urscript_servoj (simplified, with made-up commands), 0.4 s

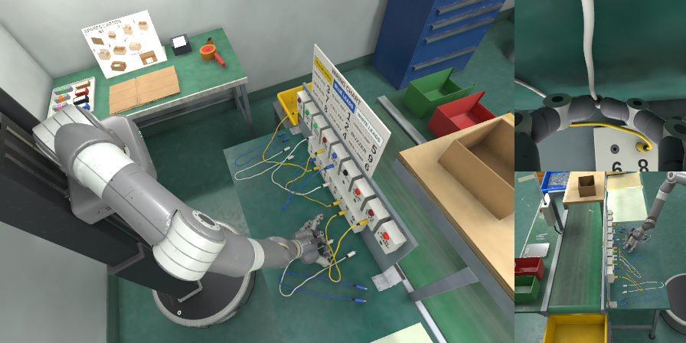R joints 71 91 22 89 -44 -31 -91, 554 -366 777, 72 -5 -70, 18 98 12, 5, tips 0 -18 159, 30 100 174, 0 10 161, -30 98 175. Torso joints 988. Base. Camera 286 -576 1781, 17 53 -83, 87 -48 -13
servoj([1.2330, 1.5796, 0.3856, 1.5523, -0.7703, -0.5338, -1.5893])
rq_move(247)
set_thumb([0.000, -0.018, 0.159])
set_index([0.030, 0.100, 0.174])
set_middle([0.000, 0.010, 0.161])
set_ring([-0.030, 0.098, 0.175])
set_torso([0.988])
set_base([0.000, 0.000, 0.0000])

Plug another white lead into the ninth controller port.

servoj([1.2059, 1.4579, 0.3255, 1.7434, -0.6368, -0.5371, -1.6680])
rq_move(255)
set_thumb([0.000, -0.003, 0.150])
set_index([0.030, 0.100, 0.175])
set_middle([0.000, -0.013, 0.146])
set_ring([-0.030, 0.095, 0.176])
set_base([0.000, 0.000, -0.0001])
